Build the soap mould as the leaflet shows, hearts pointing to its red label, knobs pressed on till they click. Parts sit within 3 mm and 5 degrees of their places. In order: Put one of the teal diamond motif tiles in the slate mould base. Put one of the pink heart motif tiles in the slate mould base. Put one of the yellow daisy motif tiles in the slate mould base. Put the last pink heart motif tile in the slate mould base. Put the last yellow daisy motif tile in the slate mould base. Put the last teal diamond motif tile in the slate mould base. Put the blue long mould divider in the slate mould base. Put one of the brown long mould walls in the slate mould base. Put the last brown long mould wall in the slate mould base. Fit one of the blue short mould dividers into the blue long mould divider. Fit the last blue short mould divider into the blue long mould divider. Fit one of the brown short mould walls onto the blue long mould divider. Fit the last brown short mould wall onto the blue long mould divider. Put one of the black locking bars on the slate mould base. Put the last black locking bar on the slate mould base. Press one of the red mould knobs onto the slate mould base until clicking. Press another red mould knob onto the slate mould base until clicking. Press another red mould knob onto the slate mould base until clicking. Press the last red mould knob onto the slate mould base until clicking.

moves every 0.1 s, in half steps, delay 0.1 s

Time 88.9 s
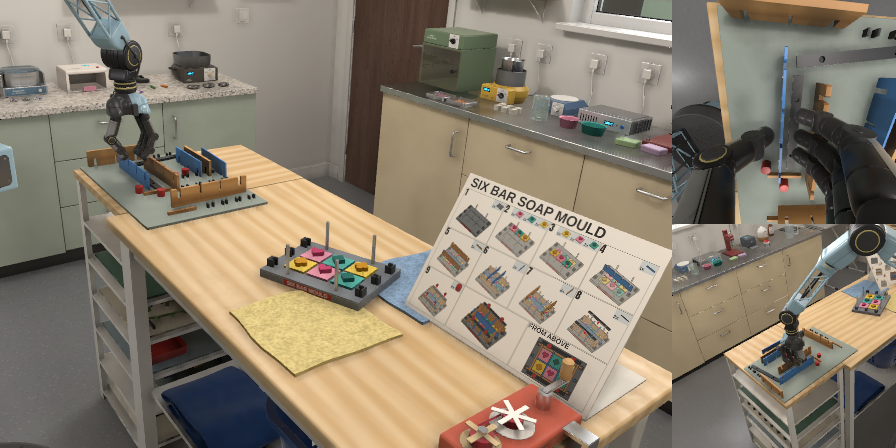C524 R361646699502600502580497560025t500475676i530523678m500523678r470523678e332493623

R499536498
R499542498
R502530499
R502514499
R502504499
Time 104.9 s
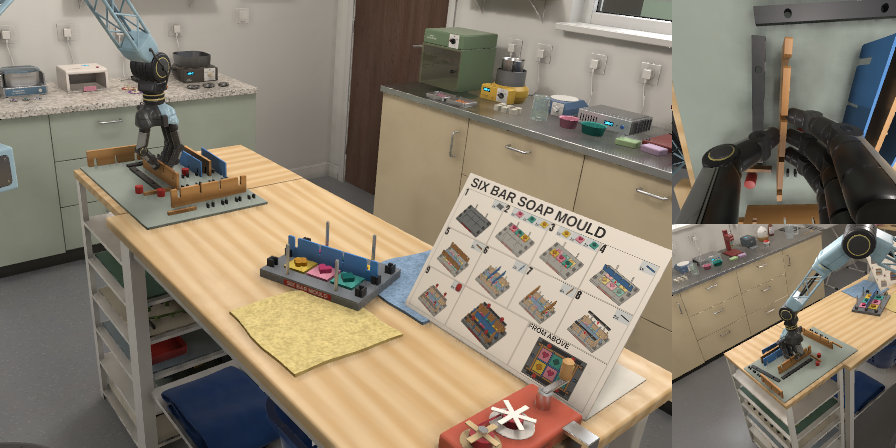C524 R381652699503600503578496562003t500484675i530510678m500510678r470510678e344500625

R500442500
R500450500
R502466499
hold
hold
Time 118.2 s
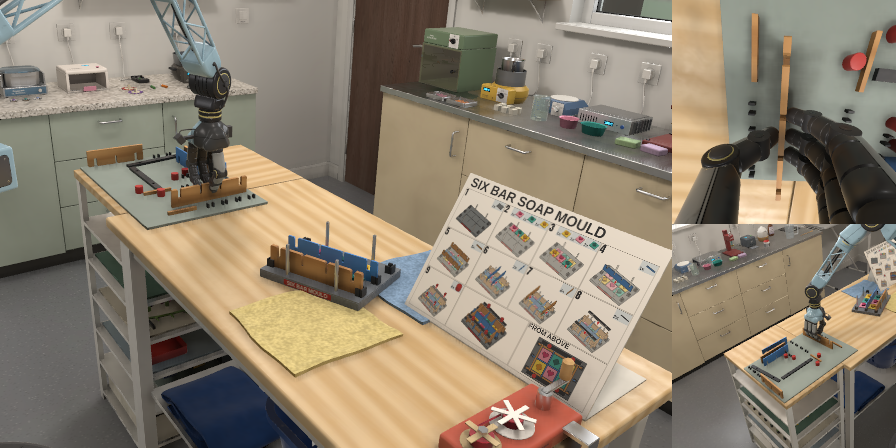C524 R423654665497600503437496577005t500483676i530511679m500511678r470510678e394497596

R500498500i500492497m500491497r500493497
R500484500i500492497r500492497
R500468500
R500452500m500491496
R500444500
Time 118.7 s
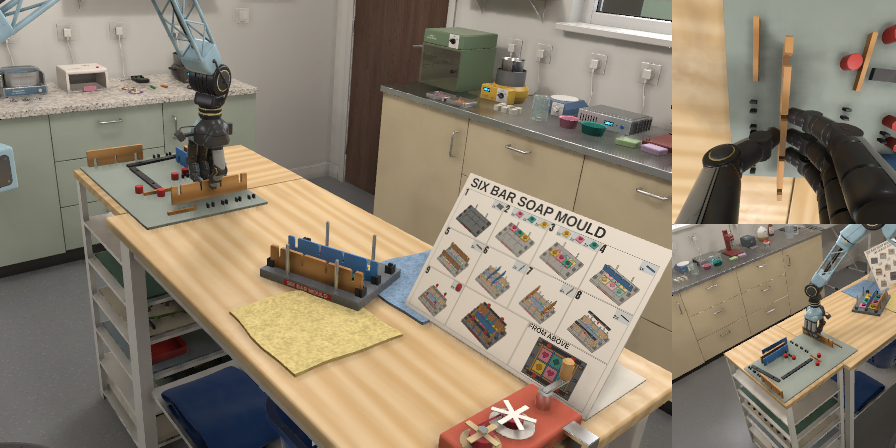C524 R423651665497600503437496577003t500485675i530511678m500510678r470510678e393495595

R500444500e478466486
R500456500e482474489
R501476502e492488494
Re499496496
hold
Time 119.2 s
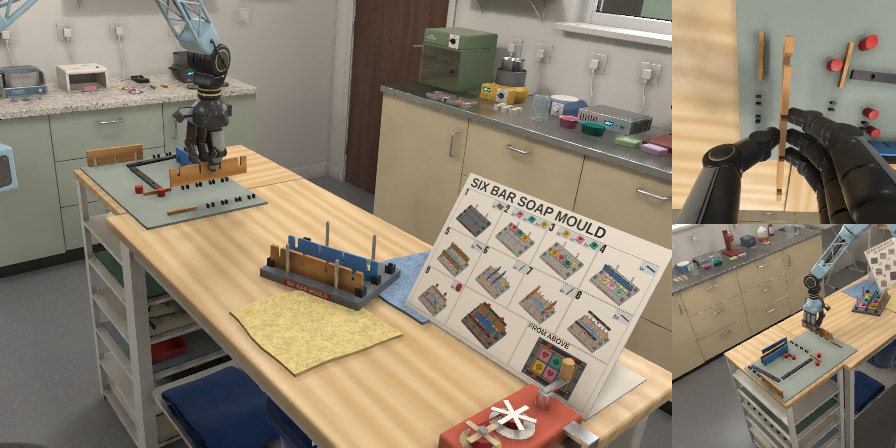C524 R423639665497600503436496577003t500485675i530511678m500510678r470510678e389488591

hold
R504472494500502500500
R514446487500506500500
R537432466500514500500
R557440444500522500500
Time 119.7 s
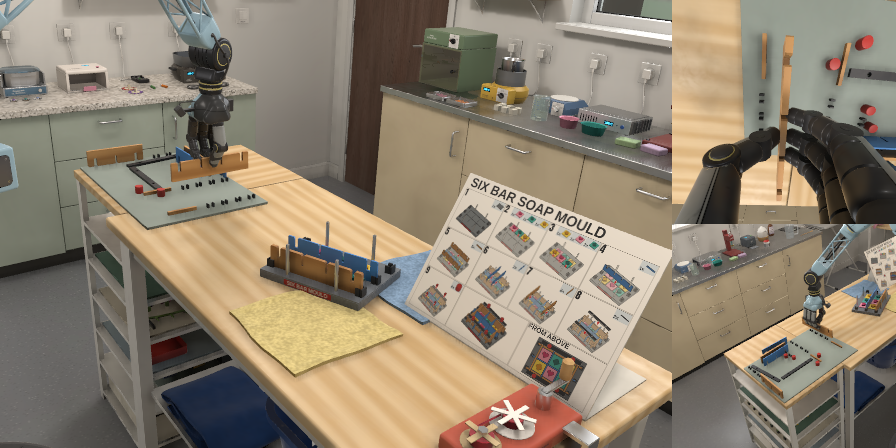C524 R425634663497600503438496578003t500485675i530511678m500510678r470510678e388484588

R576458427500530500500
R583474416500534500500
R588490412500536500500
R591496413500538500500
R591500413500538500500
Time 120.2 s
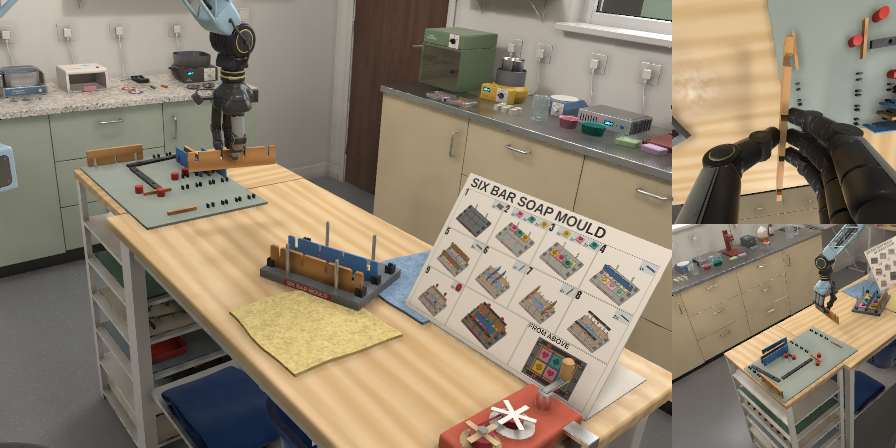C524 R444624645499600504461495592003t500485675i530511678m500510678r470510678e391478576

R588500412500536500500
R588500412500536500500
R589500414502538499500
R589500416501538497500
R588500412499536498500
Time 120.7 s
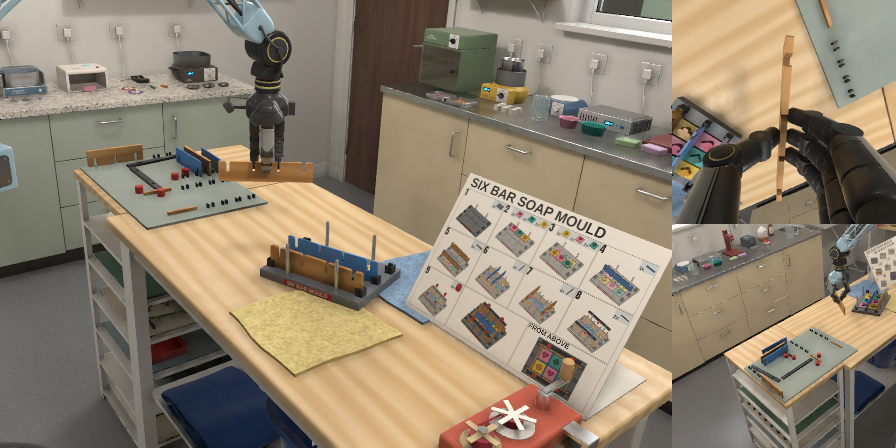C524 R468624622500600506494494600003t500485675i530511678m500510678r470510678e399479566

R589498414499536498500
R589500414499536498500
R589500414501536497500
R588500412501536497500
R588502412501536497500
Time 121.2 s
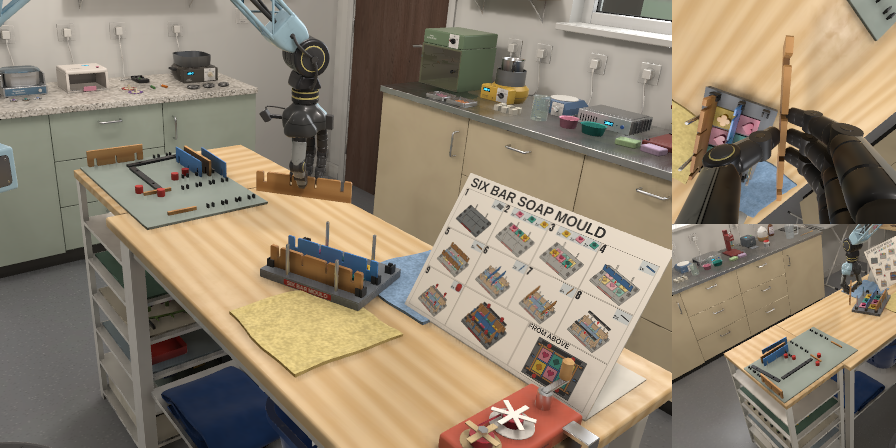C524 R491624600503600505528494596003t500485675i530511678m500510678r470510678e408484558

R586506417500534500500
R574514428500526500500
R562518440499516498500
R541520460499508498500
R522520478499504498500
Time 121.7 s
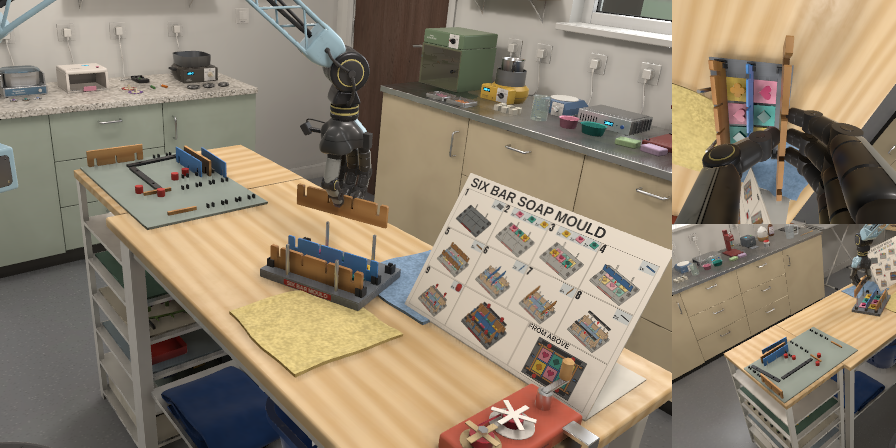C524 R513626580504600505551494586003t500485675i530511678m500510678r470510678e418493551

R507514491
hold
hold
hold
R498516501499500498500
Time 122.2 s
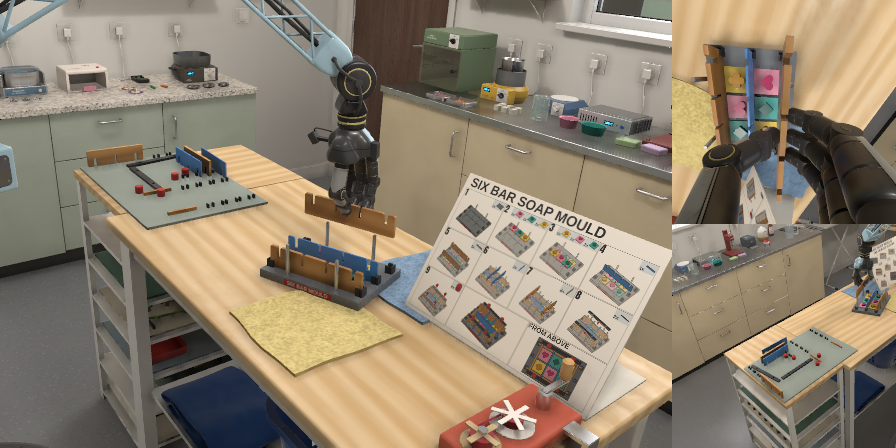C524 R515629577505600505553493585003t500485675i530511678m500510678r470510678e420496550

R496532501498500494500
R496546501497500492500
R498546501495500493500
R500542500496500495500
R501536502499500496500
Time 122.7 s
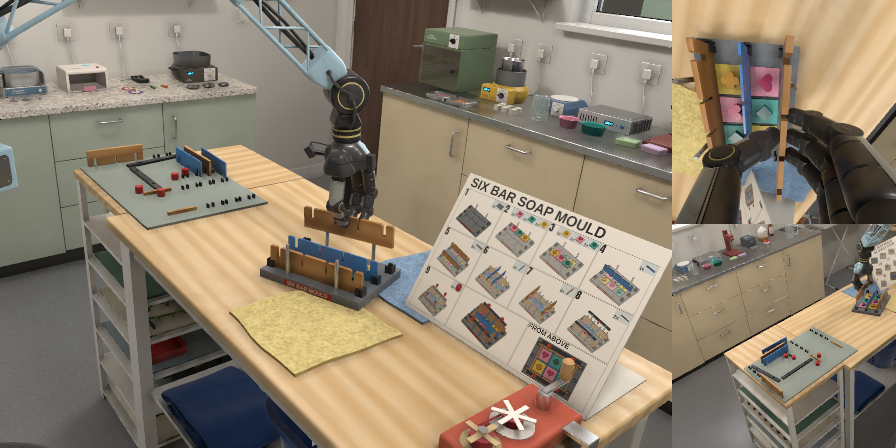C524 R515638577509600503553493585003t500485675i530511678m500510678r470510678e421498553

R498530501
R498524501499500498500
R496518501t500514494i500491496
R495516504
R496516501
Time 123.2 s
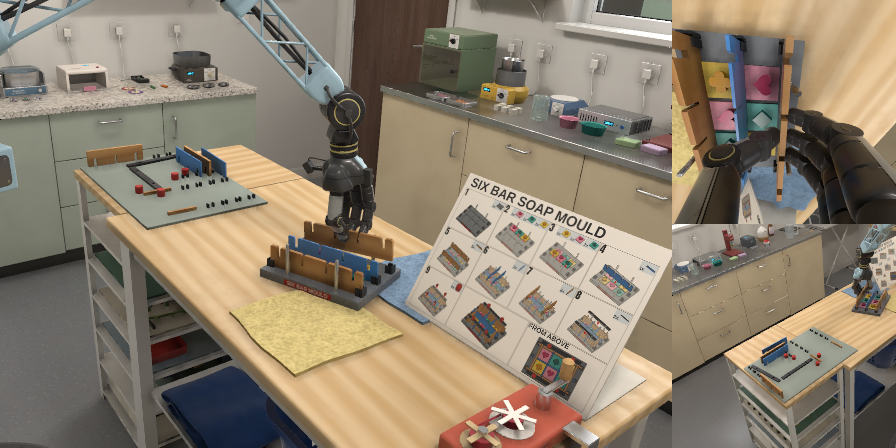C524 R515646577511599502553493585003t500485675i530511678m500510678r470510678e423502555

R500518500503500503500
R502520499505500507500
R505516496505500509500
R504510499505500507500
hold
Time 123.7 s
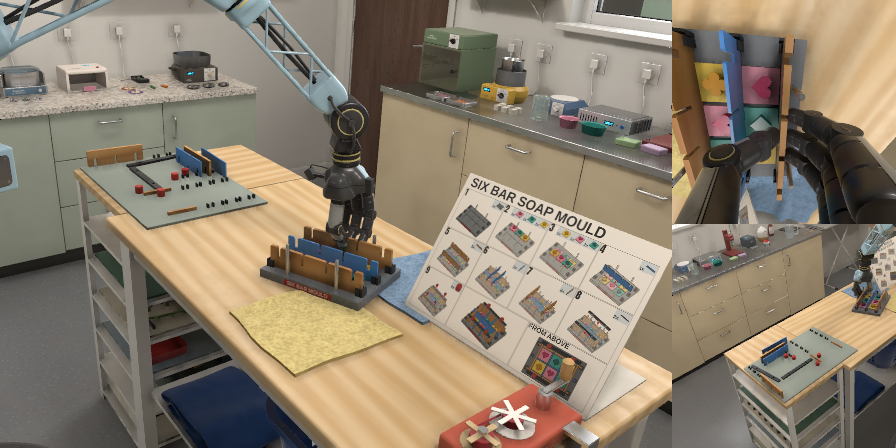C524 R516650577507600504553493584003t500484675i530510678m500510678r470510678e426506553

hold
Rt500510496i500494497m500493497r500494497
Rt500503499i500498499m500498499r500498499
Rt500499500i500501500m500501500r500501500
hold
Rt500499500i500501500m500501500r500501500
Rt500499500i500501500m500501500r500501500
Rt500497500i500503500m500503500r500503500
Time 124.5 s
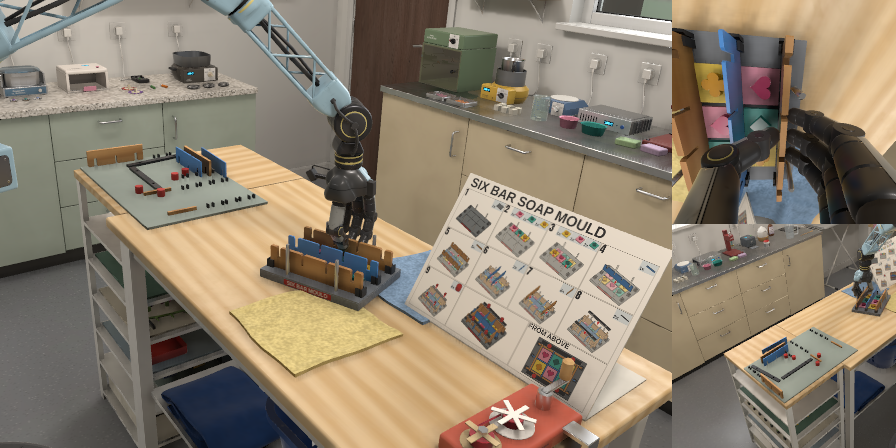C524 R516650577505600505553493584007t500482676i530512678m500512678r470512678e427507552

Rt500493500i500508500m500508500r500508500
Rt500491500i500509500m500509500r500509500
Rt500494500
Rt500498500m500504500r500504500
Rt500501500r500502500
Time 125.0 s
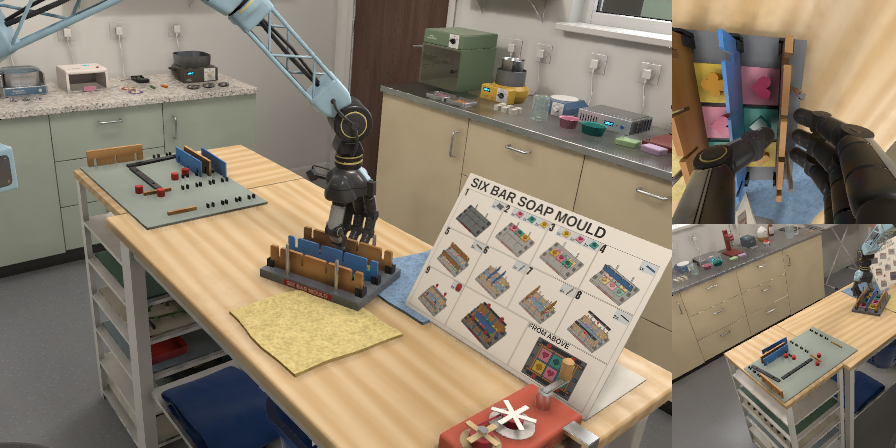C524 R516650577505600505553493584023t500475676i530521678m500521678r470521678e427507552

R500496500
R500474500
R500450500
R499426503
R491422510500498500500
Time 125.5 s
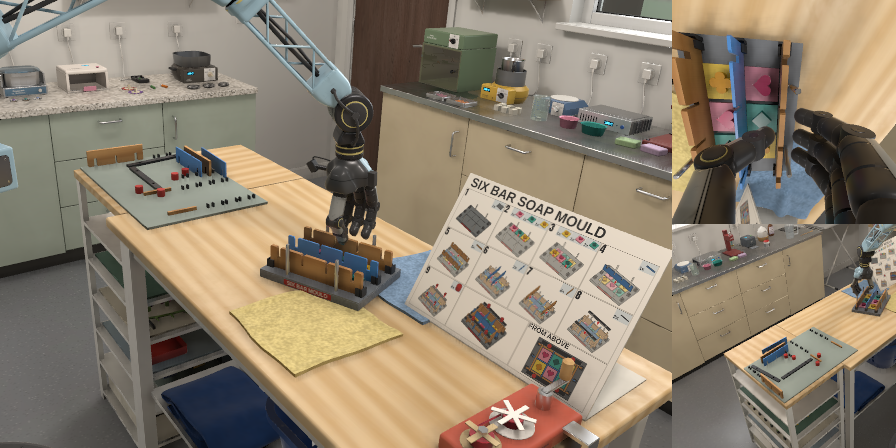C524 R516644577506600505553493584023t500476676i530522678m500522678r470522678e425504551

R468436541500494500500
R443460573500486500500
R428478597498474501500
R421490602499462503500
R419498602499452503500
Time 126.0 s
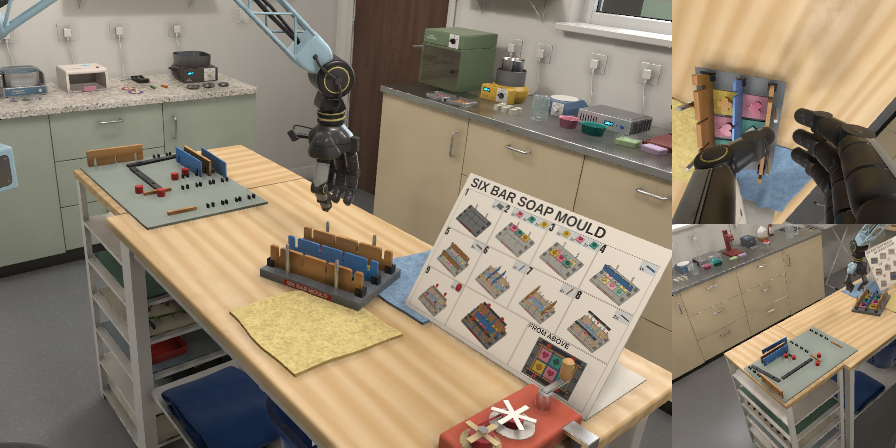C524 R503631593505600506541493591023t500476676i530522678m500522678r470522678e416492556

R418500605499448503500e473484537
R419498607501446502500e473488539
R419500607501446502500e476492536
R420500604500446500500e480496533
R420500604498446501500
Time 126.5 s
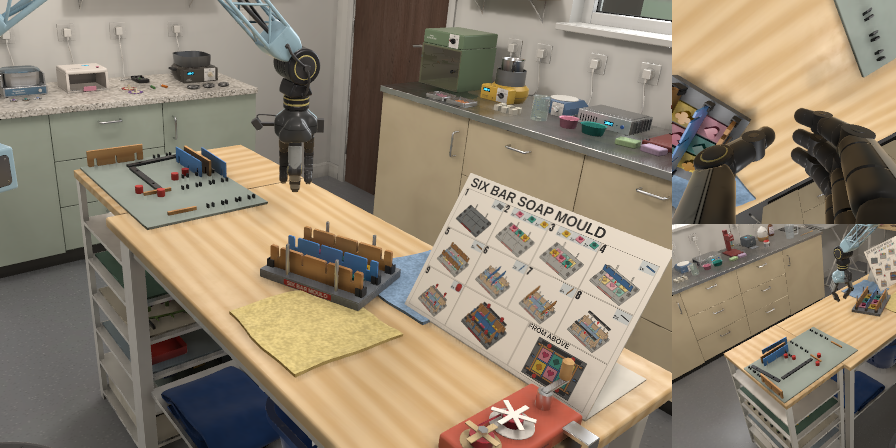C524 R481631620501600507493493600023t500476676i530522678m500522678r470522678e409488565

R418498605499446503500
R418500605501448502500
R420500604500448500500
R420500604500446500500
R419500607500446500500
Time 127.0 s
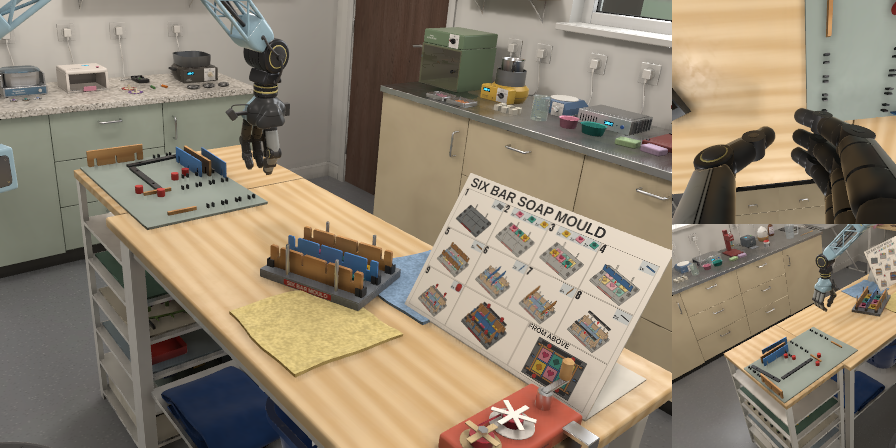C524 R460631648498600505447495585023t500476676i530522678m500522678r470522678e403489575

R418502605500446500500
R418500605500446500500
R418500605500448500500
R418500605498448501500
R418500605500446500500
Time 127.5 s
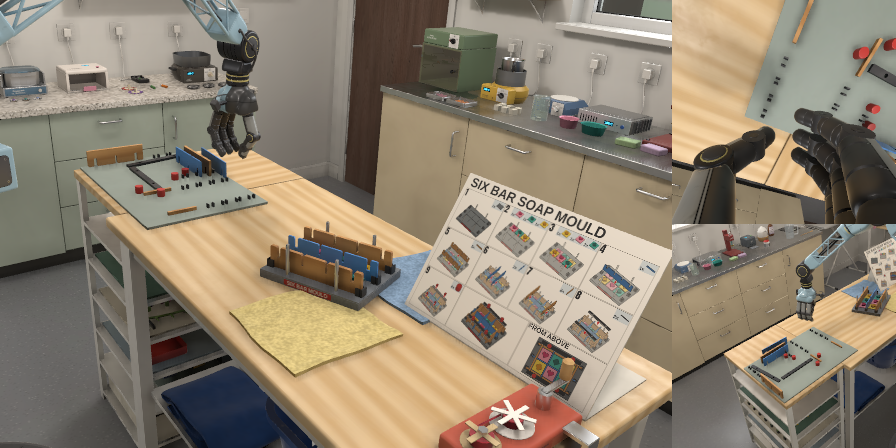C524 R438631675496600503413495549023t500476676i530522678m500522678r470522678e399494588

R418500605500446500500
R420500604500446500500
R418500605500446500500
R418502605500448500500
R417500603502448499500
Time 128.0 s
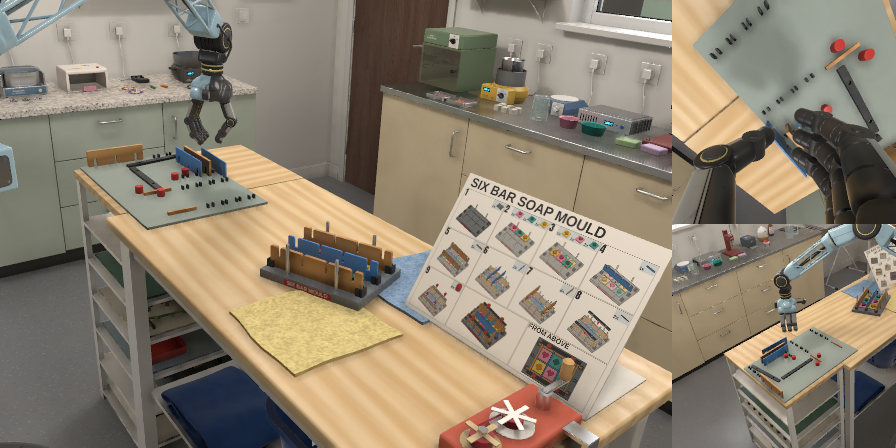C524 R416631703495600500400495501023t500476676i530522678m500522678r470522678e393505604

R418502605502446499500
R418502605502446499500
R420508604501448497500
R420518600501454497500
R426534591502462499500
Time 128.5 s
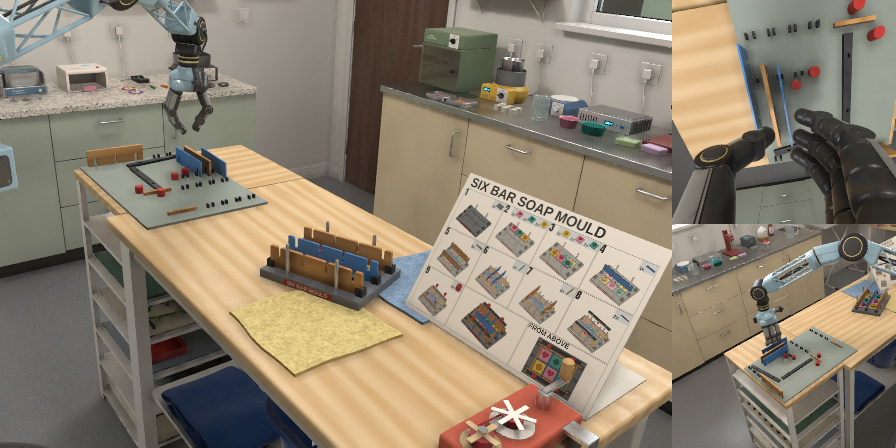C524 R394632730497600498411496454023t500476676i530522678m500522678r470522678e381523622

R443552573502474499500
R462560549502486499500
R481552526502494499500
R493538511
R501520502
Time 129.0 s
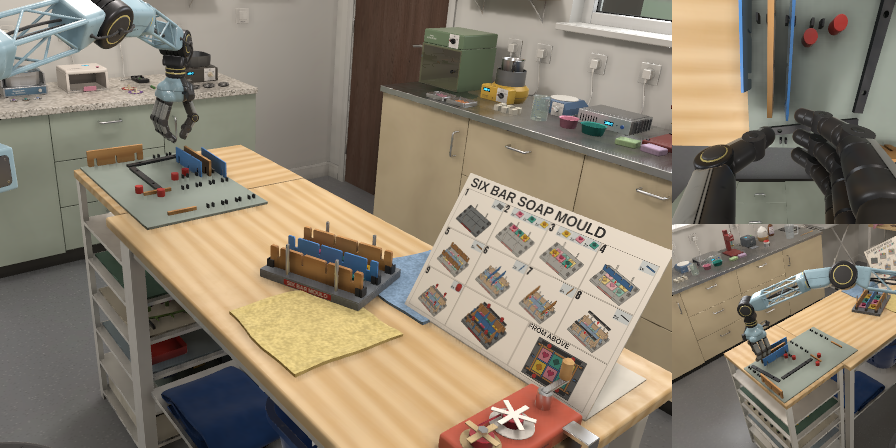C524 R383644744497600497421496439023t500476676i530522678m500522678r470522678e368546635

hold
hold
R499500498
hold
R500504500
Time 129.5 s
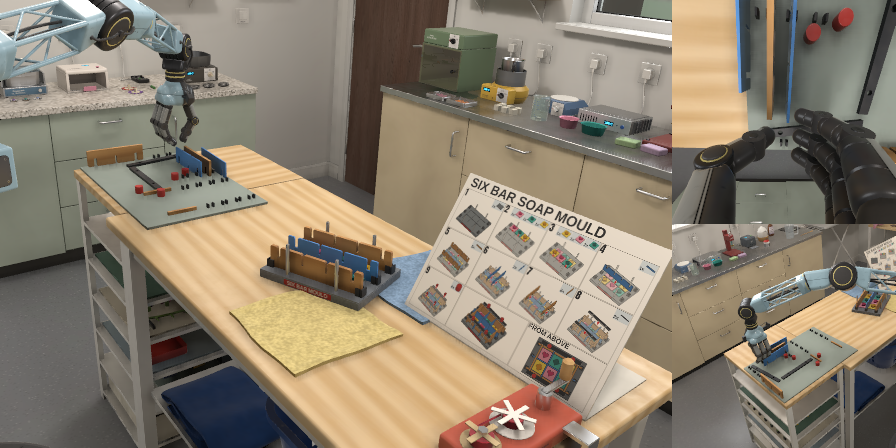C524 R383646744497600498420496440023t500476676i530522678m500522678r470522678e368547635

R499520503500498500500
R497540503
R496546501498498501500
R500536500
R507518491
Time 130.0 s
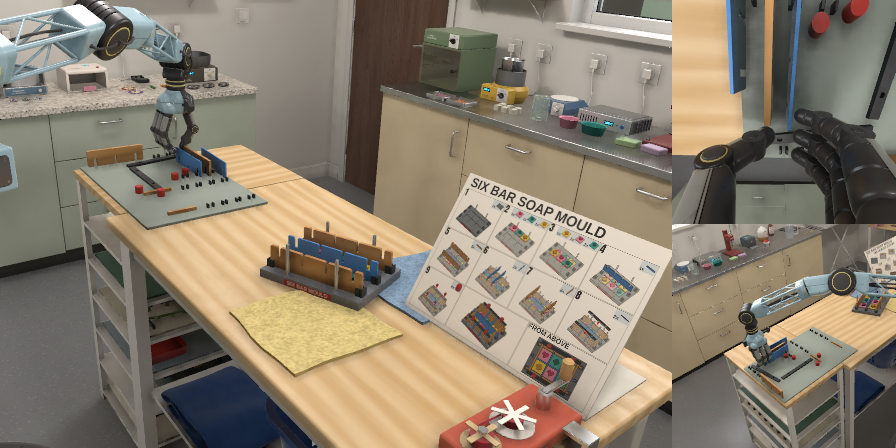C524 R382654745497600497421495439023t500476676i530522678m500522678r470522678e367553637

R515506482
R519498476502500499500
R518500473
R521498474
R521498474
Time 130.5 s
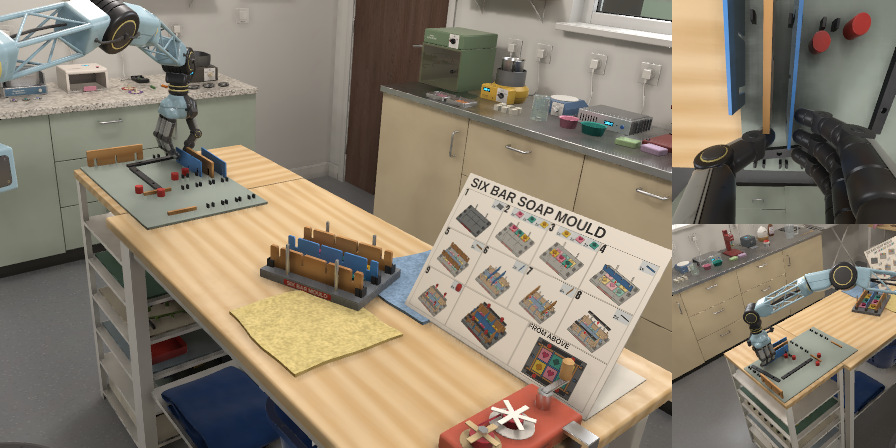C524 R386655740497600498421496438023t500476676i530522678m500522678r470522678e372548634

R522498473
R520500472
R521500474
R521498474
R519498474
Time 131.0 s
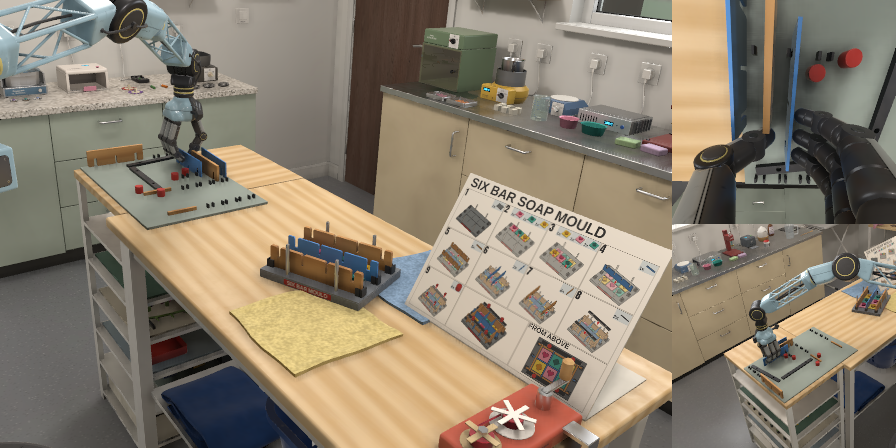C524 R392655733497600498421496438023t500476676i530522678m500522678r470522678e378542630

R521500474
R521498474
R521500474
R520500472
R521500474
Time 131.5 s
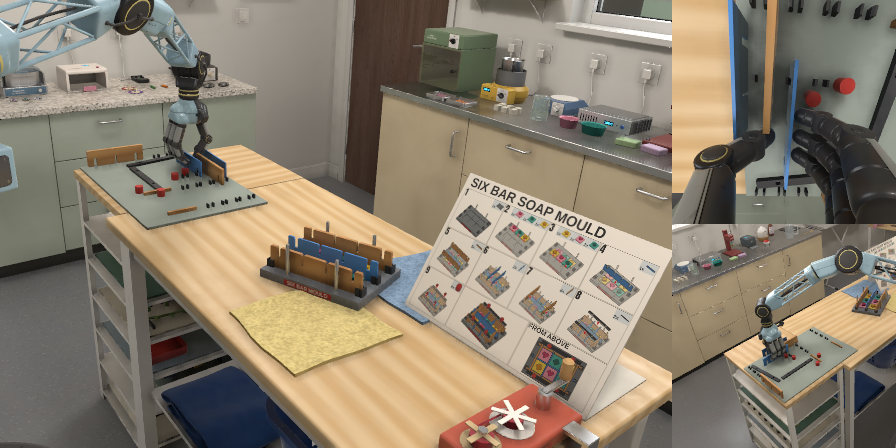C524 R397655726497600498421496438023t500476676i530522678m500522678r470522678e383536626

R519498474
R519498474
R517498477
R512500481
R501500496
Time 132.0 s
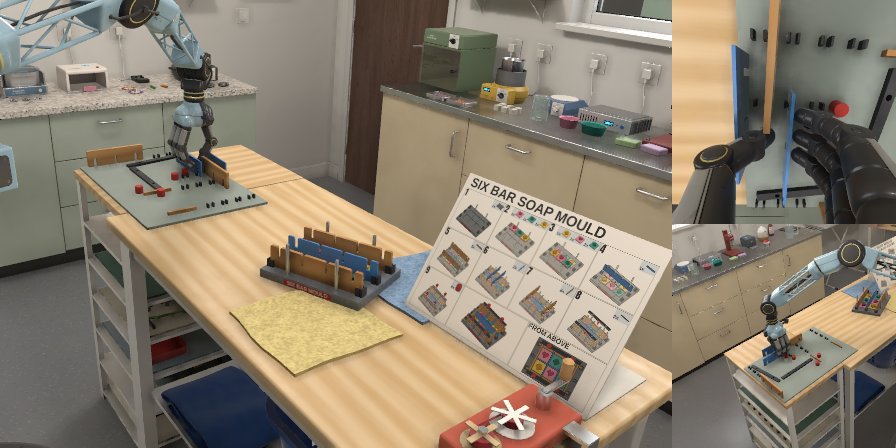C524 R402655720497600498421496438023t500476676i530522678m500522678r470522678e388532621

R487498506
R481494513
R485488512
hold
hold
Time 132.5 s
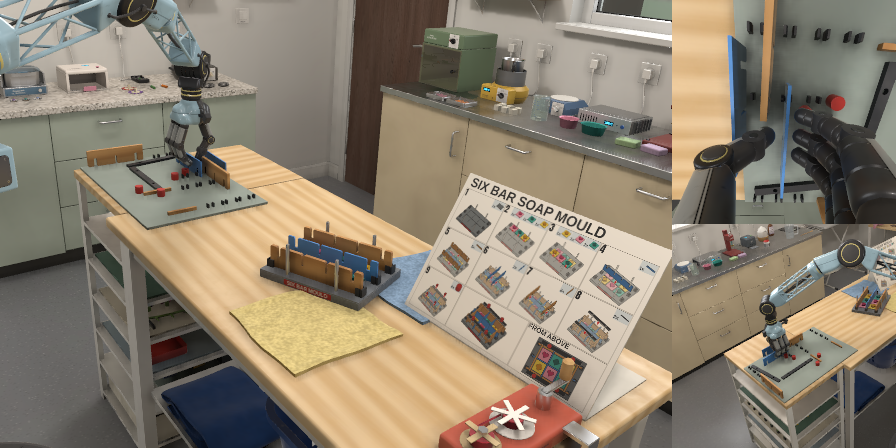C524 R399654721497600498421496438023t500476676i530522678m500522678r470522678e386531622

hold
R498500501
hold
hold
Rt500503500i500497500m500496500r500497500
Rt500505500i500495500m500495500r500495500
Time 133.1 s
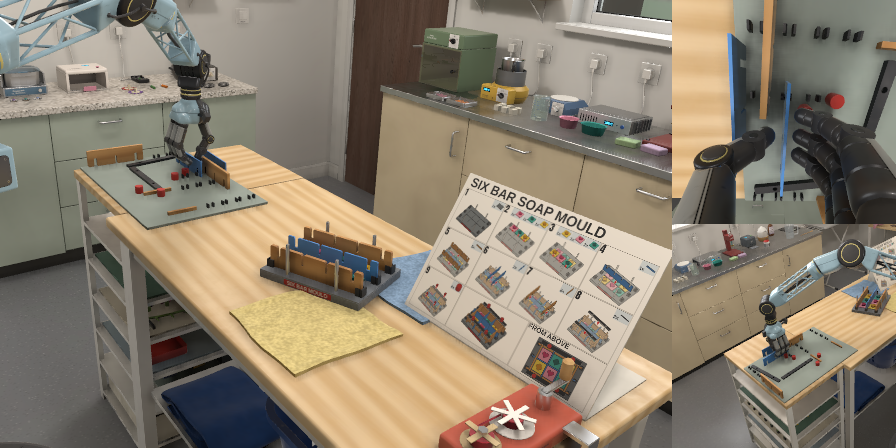C524 R399654721497600498421496439023t500476676i530522678m500522678r470522678e386531622

Rm500495500
Rt500505500i500495500m500494500r500495500
Rt500505500i500495500m500495500r500495500
Rt500505500i500495500m500494500r500495500
Rt500505500i500495500m500494500r500495500
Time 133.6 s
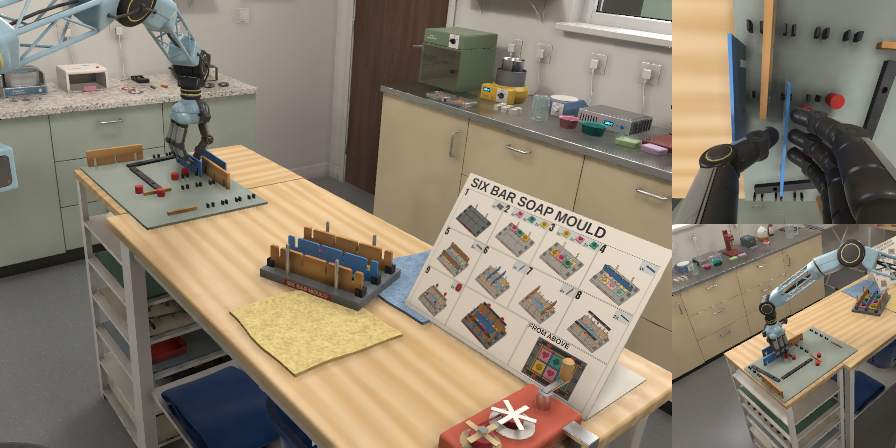C524 R399654721497600498421496439010t500482676i530516678m500515678r470516678e386531622

Rt500505500i500495500m500494500r500495500
Rt500505500i500495500m500495500r500495500
Rt500501500i500498500m500498499r500498500
Rt500506498i500498499m500496498r500498499
Rt500511494i500495497m500493496r500496497
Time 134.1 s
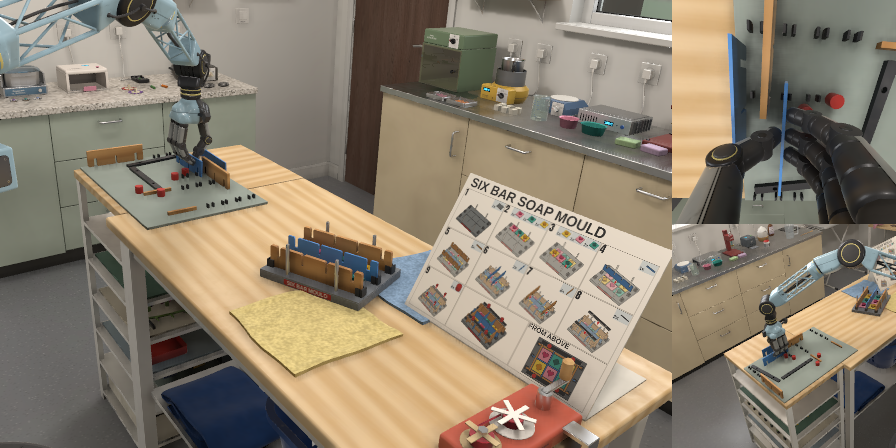C524 R399654721497600498421496439001t500486677i530510679m500510679r470510679e386531622

Rt500516492i500493496m500491496r500493496
hold
R502490499i500492497m500490497r500493498
R502478499t500514494m500490496
R500460500
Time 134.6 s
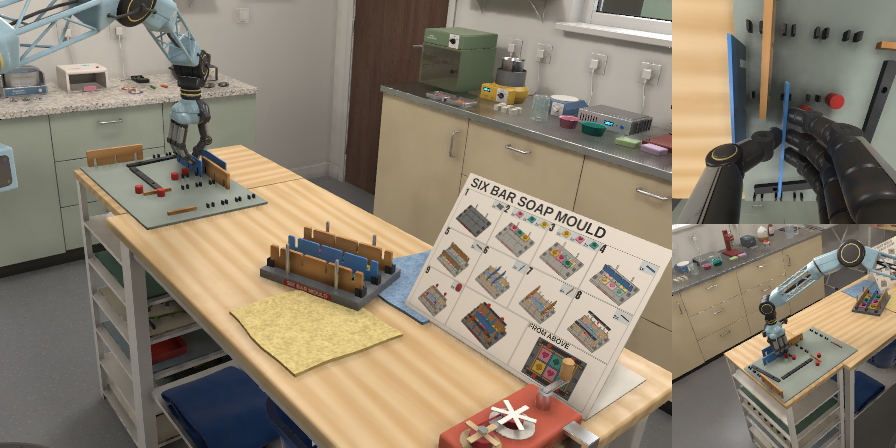C524 R399653721497600497421496439000t500488675i530510678m500510678r470509677e386531622

R500446500
R500444500
R500450500
R500468500
hold
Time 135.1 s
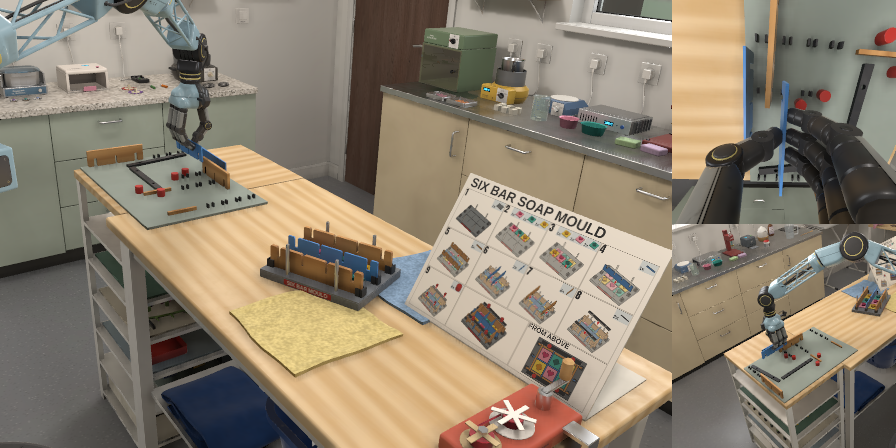C524 R399641721497600498421496438000t500487675i530510678m500509678r470510678e386523620

R500498500
hold
hold
R505472490
R514444478500502500500
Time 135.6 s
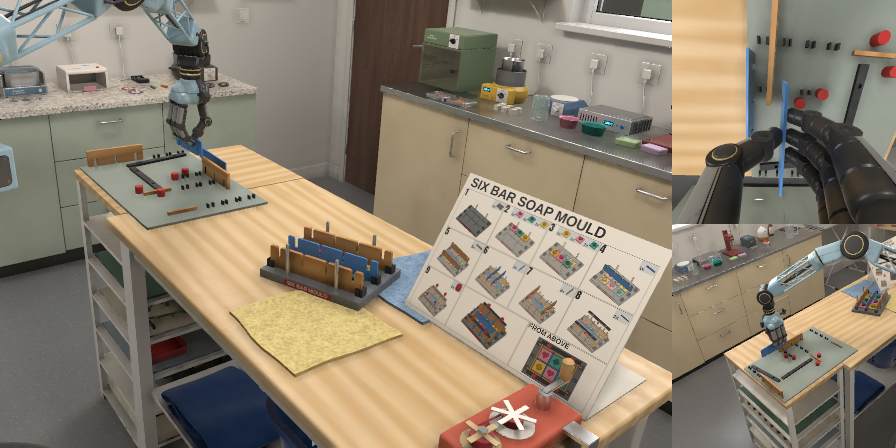C524 R399639721497600498421496438000t500487675i530510678m500509678r470510678e385523619

R535432450500508500500
R553442422500512500500
R570462402499518503500
R574478390499524503500
R576492385499526503500
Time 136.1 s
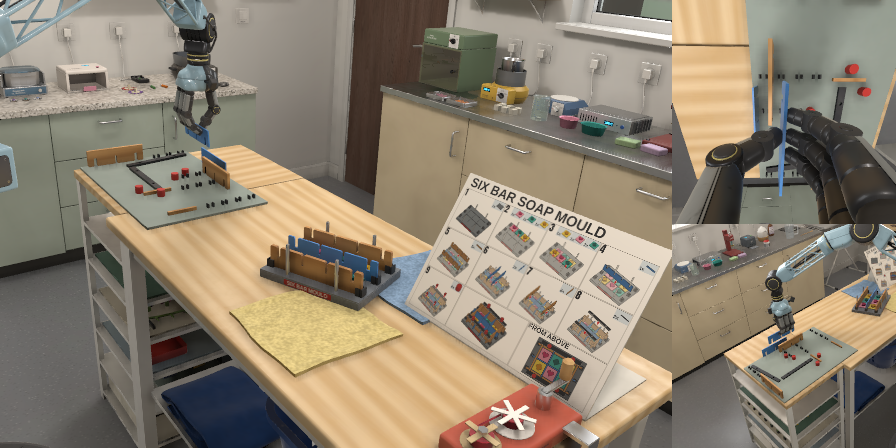C524 R409626706497600498416497445000t500487675i530510678m500509678r470510678e391507606

R577496386498526501500
R577498386498526501500
R575500387499526503500
R576500385499528503500
R576500385498528501500
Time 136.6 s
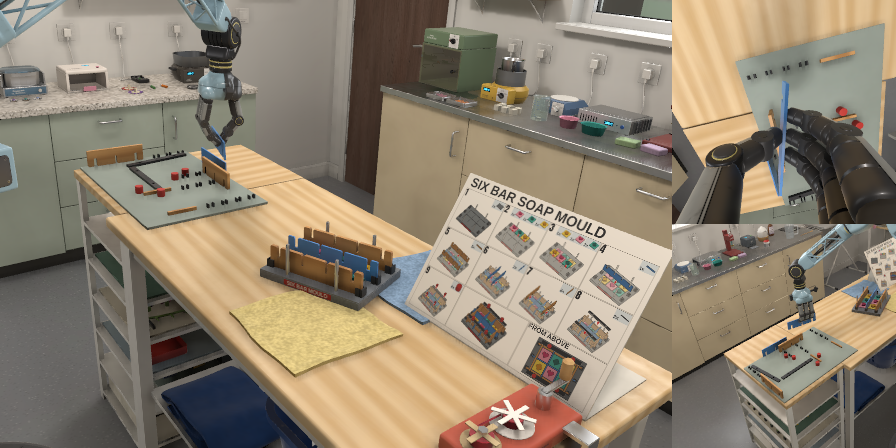C524 R429625677496600499406496467000t500487675i530510678m500509678r470510678e400494586

R577498386500526500500
R575498387500526500500
R576498385499526503500
R576500385499526503500
R577500386498526501500
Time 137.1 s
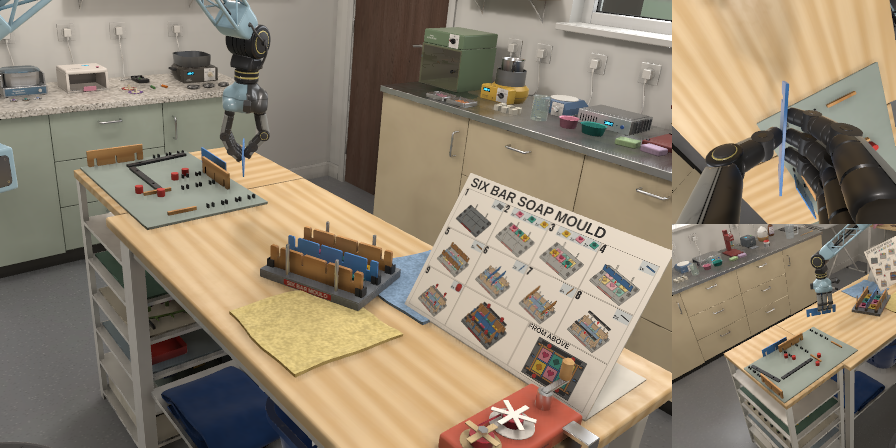C524 R450625646495600500401495491000t500487675i530510678m500509678r470510678e406487568

R575500387498526501500
R575500387500526500500
R577500386500526500500
R576498385500526500500
R574498385500526500500
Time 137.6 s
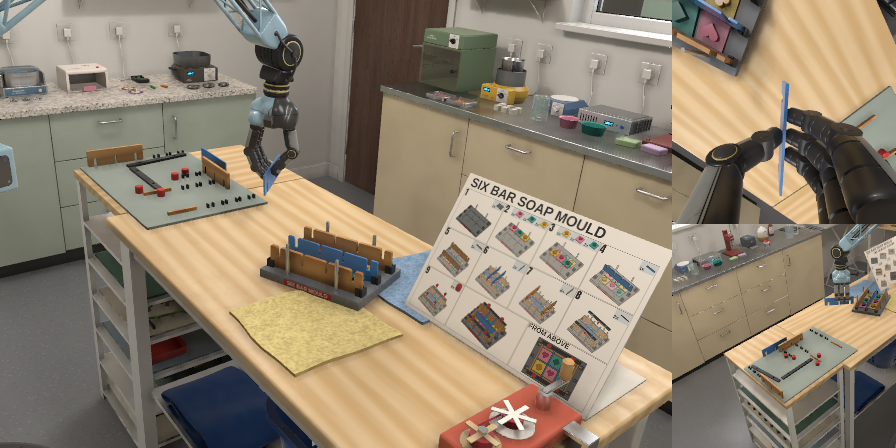C524 R470625617494600501401494515000t500487675i530510678m500509678r470510678e411485551

R574500385500526500500
R575500387498526501500
R577500386498526501500
R577500386500526500500
R574502385500524500500
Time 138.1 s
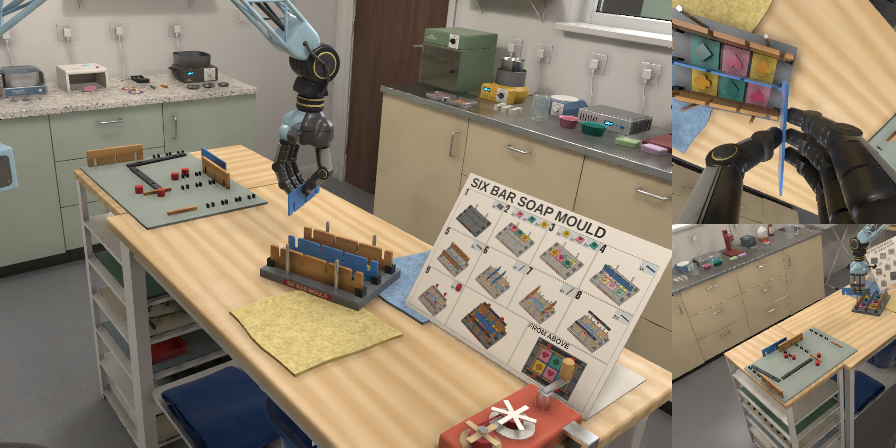C524 R491625587494600502408494538000t500487675i530510678m500509678r470510678e417487536

R571506388500522500500
R564514404500516500500
R553518420499510498500
R535522448
R518522473
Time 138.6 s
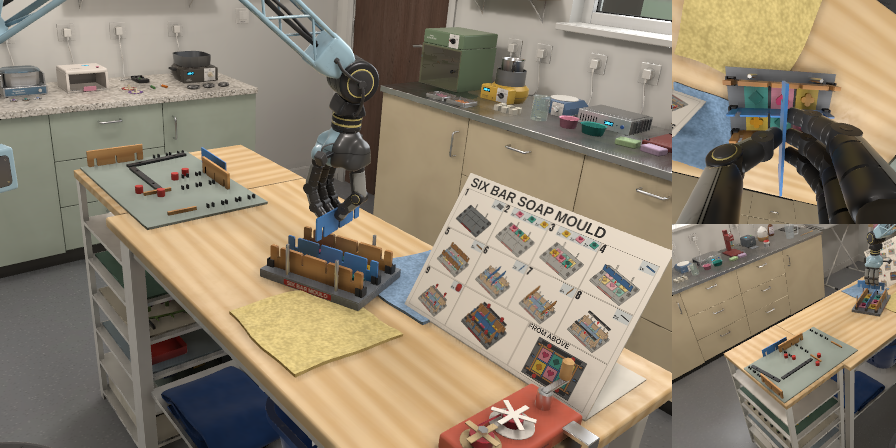C524 R508627560494600504416493553000t500487675i530510678m500509678r470510678e423494524

R507516489
hold
Ri500494497r500492496
hold
R498502501
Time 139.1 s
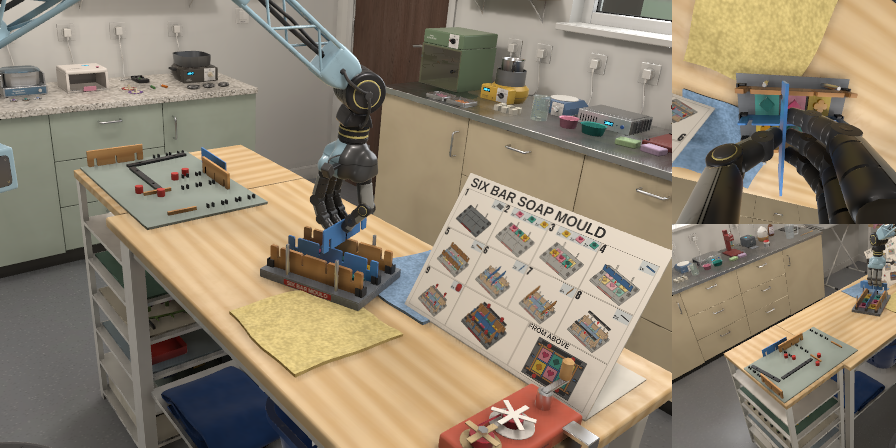C524 R511631556495600504416494554000t500487675i530510678m500509678r470510678e425497522

R498518501501500502500
R498536501
R498542501
R498534501
R498526501
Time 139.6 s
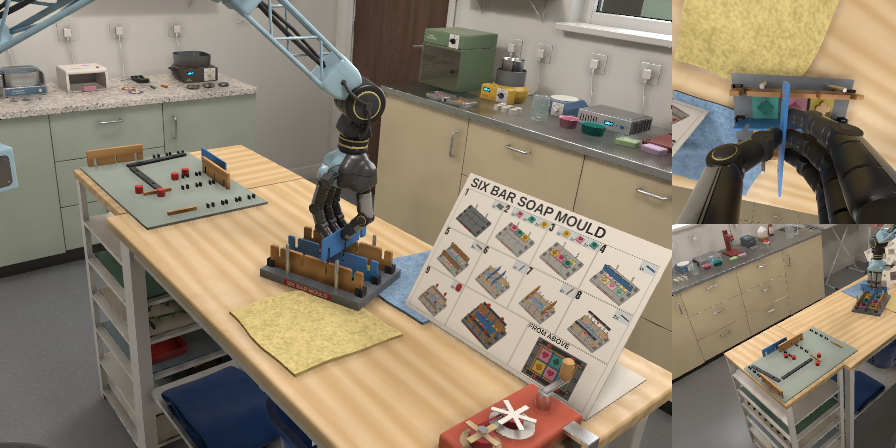C524 R511637556494600504416493554000t500487675i530510678m500509678r470509677e427501522

R500528500
R500530500
R500528500
R500526500
R500528500
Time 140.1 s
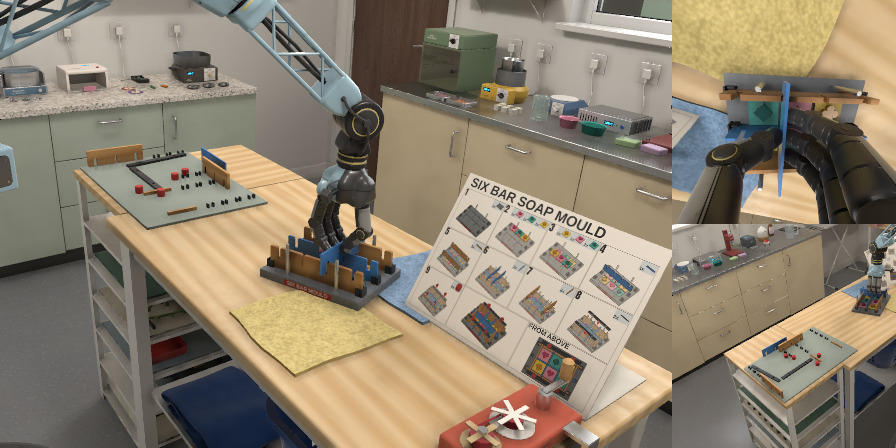C524 R511644556494600504416493554000t500487675i530510678m500509678r470509677e430505523

R500528500
R499522498
hold
R500504500
hold
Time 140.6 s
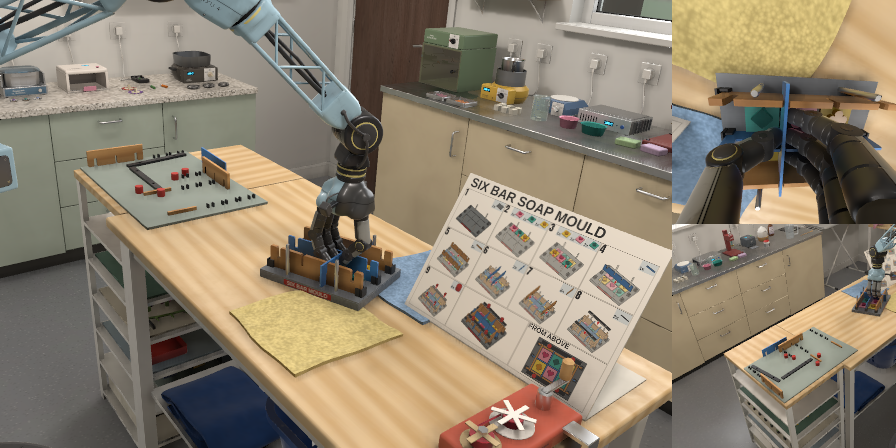C524 R511650556494600504416493554000t500488675i530510677m500509678r470509677e432509523

hold
Rt500510496i500495498m500493497r500495498
Rt500503498i500498499m500497499r500498499
Rt500499500i500501500m500501500r500501500
hold
Rt500499500i500501500m500501500r500501500
Ri500501500m500501500r500501500
Rt500497500i500503500m500503500r500503500
Rt500493500i500506500m500508500r500507500
Rt500492500i500506500
Rt500496500
hold
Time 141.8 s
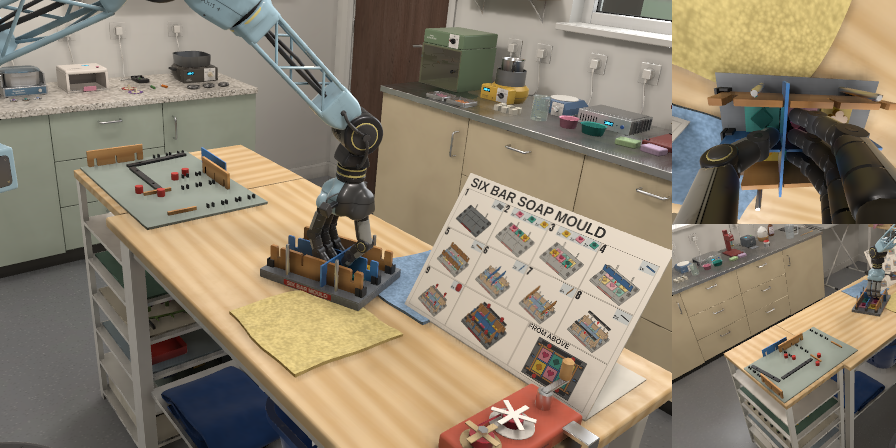C524 R511650556494600504416493554013t500481676i530516678m500517679r470516678e432509523

hold
R500494500m500500499
R500474500
R498450501
R497426503
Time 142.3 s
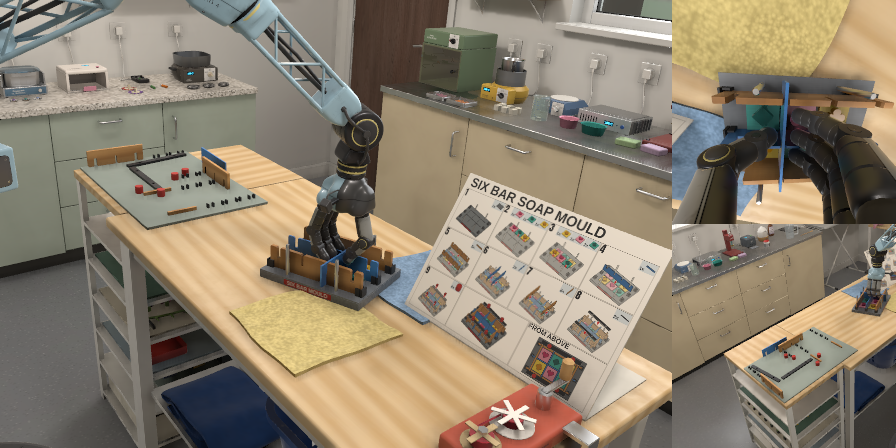C524 R511647556494600504416493554017t500479676i530518678m500519678r470518678e431507523

R493420511500502500500
R477436544500506500500
R456460581499512503500
R442480607499520503500
R438488615500528500500
